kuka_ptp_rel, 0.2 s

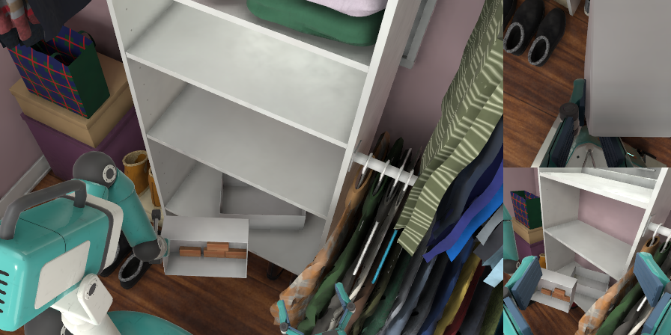R joints 61 -29 134 71 95 48, 307 -262 1032, 74 67 -7, 67 -73 15, 96. L joints 7 59 131 37 -46 160, 441 227 486, 40 19 -90, 44 -90 1, 2. Torso joints 323. Camera -43 -317 1937, 50 25 -83, 47 -88 1

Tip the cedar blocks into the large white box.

L: GRIP(0.1)
